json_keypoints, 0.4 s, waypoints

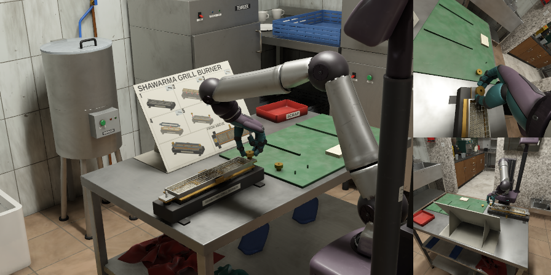R 540 2 93, 1 0 -100, -33 -94 0, 21, tips 15 28 125, 24 65 125, 7 65 127, -10 41 66, -22 39 60. Base. Camera -659 1035 751, 75 -55 -36, -60 -80 -5
{"arm": {"points": [538.8, 1.9, 213.1, 546.7, 21.3, 93.1, 532.8, -17.8, 93.1], "thumb": [15.0, 28.4, 124.7], "index": [23.6, 64.9, 125.2], "middle": [6.7, 64.8, 126.6], "ring": [-10.0, 40.6, 66.3], "little": [-21.7, 39.2, 59.5]}, "base": [0.0, 0.0, 0.000]}

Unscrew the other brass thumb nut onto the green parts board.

{"arm": {"points": [539.2, 2.0, 212.6, 540.1, 14.6, 92.7, 538.0, -9.7, 92.6], "thumb": [16.1, 37.4, 122.6], "index": [22.9, 60.5, 124.5], "middle": [5.7, 57.0, 123.8], "ring": [-10.0, 40.6, 64.3], "little": [-20.7, 39.2, 58.5]}, "base": [0.1, 0.1, 0.000]}
